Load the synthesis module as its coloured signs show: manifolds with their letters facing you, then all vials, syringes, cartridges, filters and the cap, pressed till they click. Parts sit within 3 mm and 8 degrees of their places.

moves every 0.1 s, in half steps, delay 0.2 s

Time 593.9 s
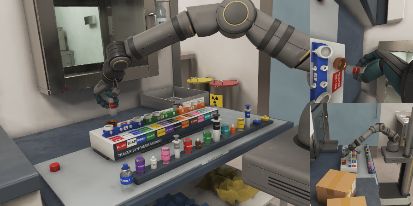C514 R458552467522581554406504534020t511520604i520552605m506553605e549491422

R500514503500498500500
R501510502t502516496i499495499m499490496
hold
hold
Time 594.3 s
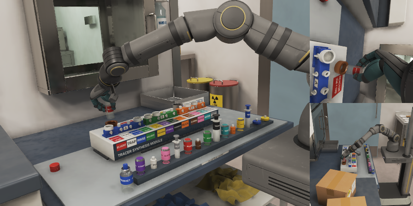C514 R457554466522580556405504532020t511520604i520552605m506553605e547494422

hold
R501498502
hold
R501500502497500503500
R504504502492500506500
R507508502491500508500
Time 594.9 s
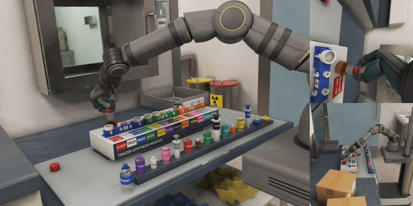C514 R457555466522580556405504532020t512520604i520553605m505553605e547494422

R507512502
R504512502
R501512502
R501512502
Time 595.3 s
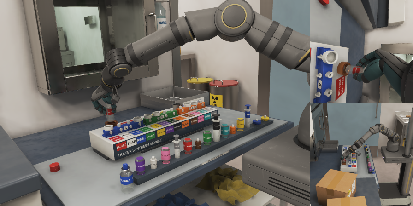C514 R457557466519583553405502532020t512520604i520553605m505553605e548493423

R501512502
R501514502
R501514502
R501514502
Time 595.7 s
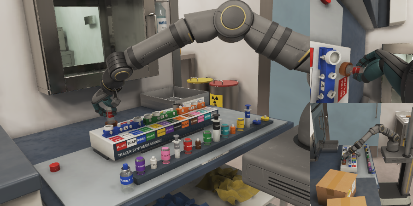C514 R457559466519583553405502532020t512520604i520553605m505553605e548494423

R501512502
R501512502
hold
hold
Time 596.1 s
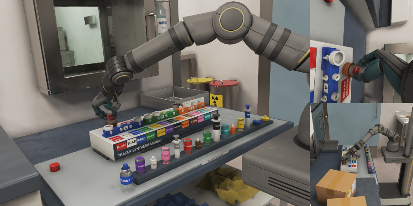C514 R457562466519583553405502532020t512520604i520553605m505553605e547495423

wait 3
R503498500
R504498502
hold
hold
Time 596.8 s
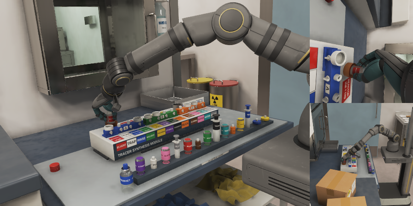C514 R457562466519583553405502532020t512520604i520553605m505553605e547495423

hold
Rt500511498i499496499m500493497
R504500502t500503499i500499499m500498499
Rt500499500i500501500m500501500
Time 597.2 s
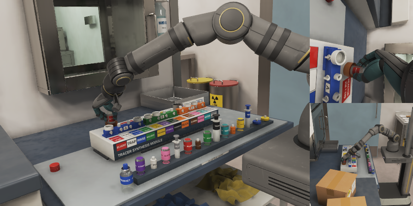C514 R457562466519583553405502532020t512520604i520553605m505553605e547495423

Rt500499500i500502500m500501500
Rt500499500i500502500m500502500
R503496500t500498500i500502500m500502500
R503490500t500494500i500508500m500508500
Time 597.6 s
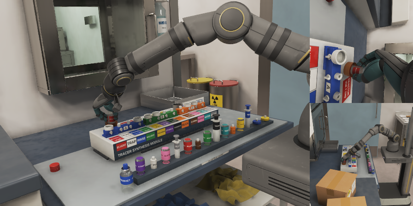C514 R457562466519583553405502531024t512519605i520555605m505555605e547495423

R503480500t500493500i500510500m500510500
R500460497t500496500
R501446492
R502452483497504500500
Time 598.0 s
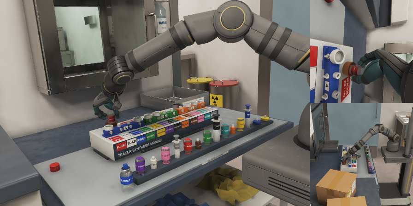C514 R458561466519583553405502532038t512513605i520563605m505563605e548494423

R508472472494506502500
R514492452488512505500
R521498431485516507500
R525504417481520508500
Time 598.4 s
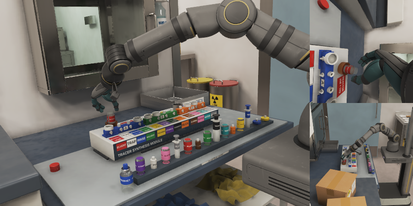C514 R458554463520584551406502534041t512512605i520565605m505566605e549491422

R527506410479522509500
R528512409479524509500
R529514406481524511500
R529516406479524512500
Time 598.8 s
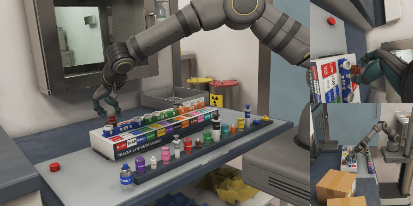C514 R462555448520590539410501544041t512512605i520565605m505566605e551486418

R530516408480522514500
R530516408480524514500
R530518408482522512500
R530518408480524514500
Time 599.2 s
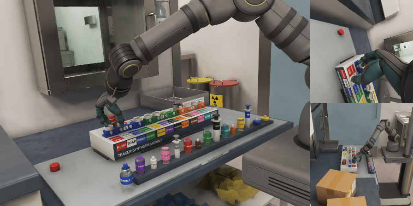C514 R467558431518595525417501556041t512512605i520565605m505566605e554482412

R530516408482522515500
R530518408482524515500
R530516408484522516500
R528518409484522516500e508494475
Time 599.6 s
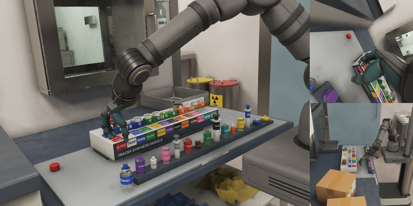C514 R472561415512598513426500567041t512512605i520565605m505566605e557479407

R528516415486520517500e506494476
R524512431487518513500
R517508452492512509500
R510506474
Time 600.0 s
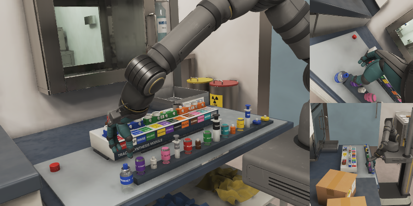C514 R477564399503600503435500576041t512512605i520565605m505566605e558477402

R504504489498502501500
hold
R500500503
hold
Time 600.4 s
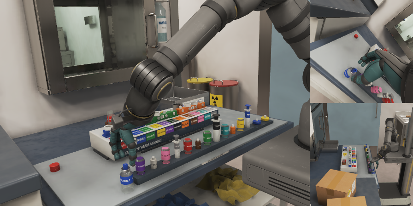C514 R478565394501600500438500579041t512512605i520565605m505566605e559477400

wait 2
R500522503
R497546503
R497562503
R498556501t500504500i500497500m500497500
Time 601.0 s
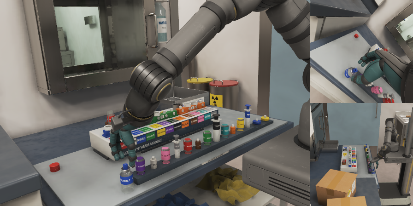C514 R478567394501600500438500579041t512512605i520565605m505566605e558477400

R501538502t500506500i500495500m500495500
R501520502t500506500i500495500m500495500
Rt500505500i500495500m500495500
Rt500505500i500495500m500495500
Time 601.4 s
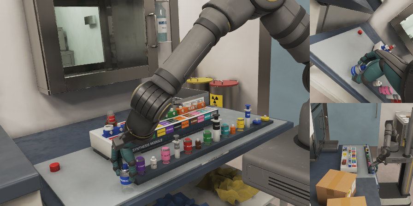C514 R478576394501600500438500579033t512516605i520562605m505562605e554481399

Rt500504500i500494500m500495500
Rt500499500i500497500m500499500
Rt501506499i500498499m500498499
R503494503t501512497i499497499m500496498
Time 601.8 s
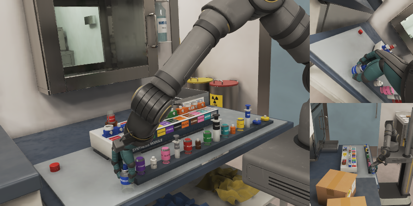C514 R478577394501600500438500579026t512519605i520557606m505558606e553482399

R501480504t502516496i499495499m500494498
R504460507t501514496i499494498
R508430525t501514497i499492498m500492498
R517406546
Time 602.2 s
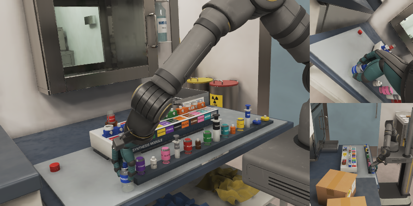C514 R478575394501600500438500579024t513521604i520557606m505558605e554481399

R526396572
R531400591
R537422607
R540444617
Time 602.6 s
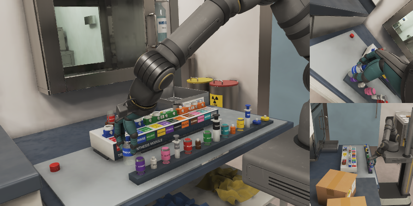C514 R481560402500600500438500578024t513521605i520556605m506557606e562474402

R543468628
R544486632
R546496634
R547500632
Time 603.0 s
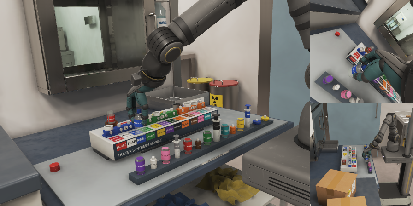C514 R487551422501600500438501578024t513521605i520556605m506557606e574468406

R547498632
R546498634
R546498634
R544500632
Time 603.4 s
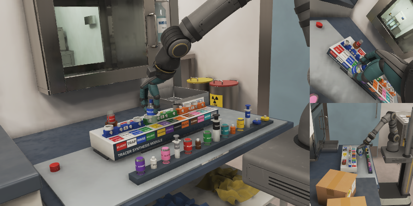C514 R495551445501600500438501578024t513521605i520556605m506557606e580466410

R544500632
R544500632503500500500
R546498634
R547498632
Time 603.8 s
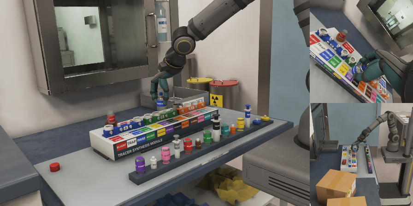C514 R502551468501600499438501579024t513521605i520556605m506557606e581467415

R547498632
R547498632
R545498629
R542500623
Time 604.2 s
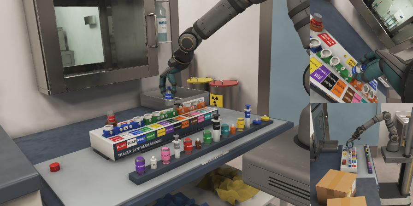C514 R510551490501600500438500579024t513521605i520556605m506557606e581469424

R535506598
R525510570
R513514538
R506516516
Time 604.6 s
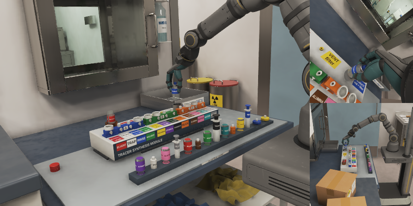C514 R516551510501600500438500578024t513521605i520556605m506557606e583474436

R501514504
R500510500
hold
hold
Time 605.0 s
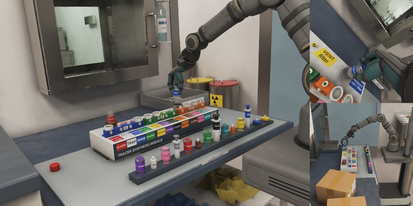C514 R517554514501600500438500578024t513521605i520556605m506557606e583477439

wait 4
R500500500
hold
hold
R500506497
R500510497
R500516497
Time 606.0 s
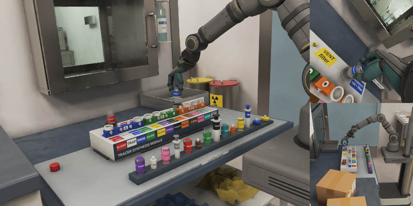C514 R517554513501600501438500578024t513521605i520556605m506557606e582477440

R500518500
R500526500
R498532501
R500530500
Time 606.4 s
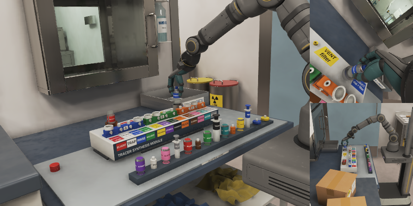C514 R517557513501600501438500578024t513521605i520556605m506557606e582477440

R501522502
R501512502
hold
hold
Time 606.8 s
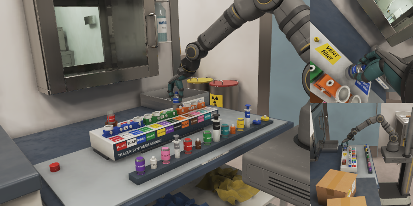C514 R517562513501600500438500578024t513521605i520556605m506557606e581479441

R500500500t500511497i499495499m500494498
Rt500504499i500498499m500498499
R501498502t500499500i500501500m500501500
R501496502t500499500m500501500
R501486502t500498500i500502500m500502500
R503470500t501500500i500501500m500501500
R510442497t500497500i500504500m500503500
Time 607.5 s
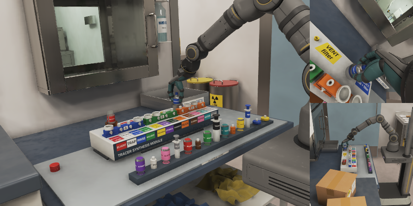C514 R517562513501600500438500578027t513519605i520558605m506559606e580479441

R522422492498498501500i500504500m500504500
R549428480498494501500m500503500
R572454471498492501500
R588502466500490500500
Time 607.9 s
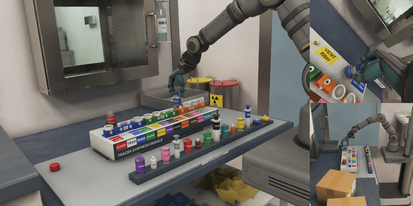C514 R518554513501600500438500578032t513517605i520561605m506562606e583476439

R588540466499490498500
R572556474499492498500
R552548481497494500500
R528528490
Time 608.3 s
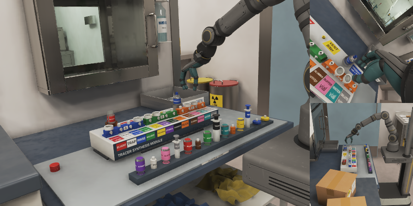C514 R532551507500600500434500575035t512516605i520563605m506563606e593470433

R513514494
hold
R500500500500500500500
hold
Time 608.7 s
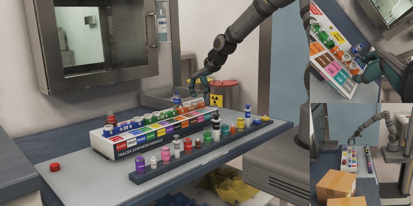C514 R538557505500600500432500573035t512516605i520563605m506563606e597470433

hold
B495506500
B486518500
B475531500
B467541500
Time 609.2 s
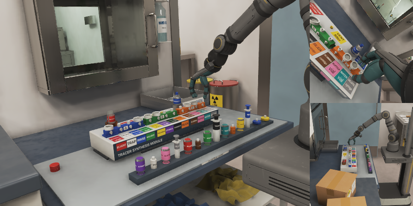C514 R538558504500600499432501573035t512516605i520563605m506563606e597470432

B462546500
B461547500
R500500500 B464544500
B470536500
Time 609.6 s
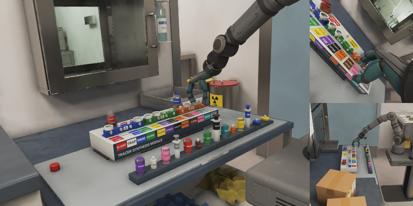C514 R534558483500600499432500573035t512516605i520563605m506563606e593470414

B480525500
B490512500
hold
hold
